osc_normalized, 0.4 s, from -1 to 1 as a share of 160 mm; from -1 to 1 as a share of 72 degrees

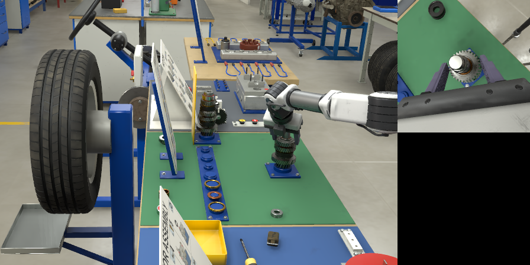R 615 -178 121, -30 -50 -81, -86 51 0, 64. Base. Camera 1024 1284 748, -8 -92 -38, -100 7 4

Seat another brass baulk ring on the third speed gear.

[0.037, 0.055, 0.026, 0.000, 0.000, 0.000, -0.32, 0.000, 0.000, 0.000]
